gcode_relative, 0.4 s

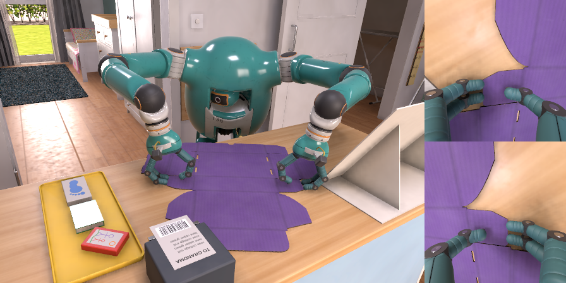R 642 -168 806, 1 24 -97, -1 -97 -24, 30, tips 0 -22 129, 12 25 132, -12 25 132. L 647 157 805, 0 -22 -98, -1 -98 22, 30, tips 0 23 130, 12 -25 131, -12 -24 131. Base. Camera 1376 -77 1269, -91 1 -42, -1 100 3

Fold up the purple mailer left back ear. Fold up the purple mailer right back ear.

T1 G91 G1 X0.3 Y2.2 Z18.0 A5.4 B0.2 C0.2 S15.3
T1 M100 (index) 0.0 -1.5 -0.2
T1 M100 (middle) 0.0 -2.1 -0.7
T2 G91 G1 X0.0 Y-2.1 Z16.8 A-5.5 B0.0 C0.0 S15.9
T2 M100 (index) 0.0 2.8 -0.9
T2 M100 (middle) 0.0 3.2 0.2
